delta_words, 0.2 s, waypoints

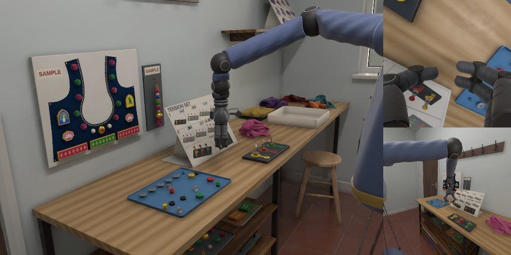R 117 475 1434, 1 100 0, -14 0 -99, 29, tips 0 -27 159, 15 25 160, -15 25 160. Camera 581, -1 26 96, 100 4 0

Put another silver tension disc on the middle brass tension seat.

R left 45 near 25 ccw 9 tipleft 1t500500500i500501500m500501500
